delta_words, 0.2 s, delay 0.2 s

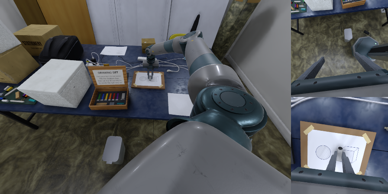R 45 667 763, 1 100 0, 100 -1 -6, 20. L -520 336 -138, 0 95 30, 100 0 -1, 128. Base. Head -45 52. Camera 1450, 0 78 62, 100 0 0

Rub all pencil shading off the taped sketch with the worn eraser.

R left 120 down 5 tipaway 0 close 6 L left 1 down 1 B500500500 E501499
